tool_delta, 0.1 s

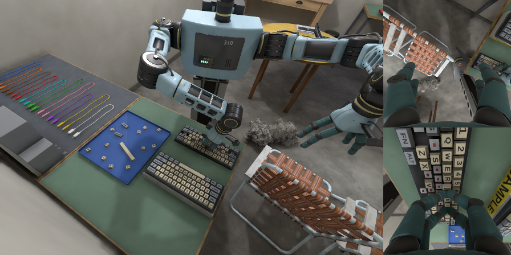R 112 628 432, -23 96 13, -50 0 -87, 0, tips 19 -6 131, 19 6 132, -19 6 131, -19 -6 131. L 416 390 286, 0 100 0, -99 0 13, 112, tips 19 66 131, 19 -66 131, -19 -66 131, -19 66 131. Base. Camera 688, 4 77 64, 100 -6 0

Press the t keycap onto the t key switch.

R500501504500500499501t500509496i500487494m500489495r500511495 L500500500500500500500 B500500500
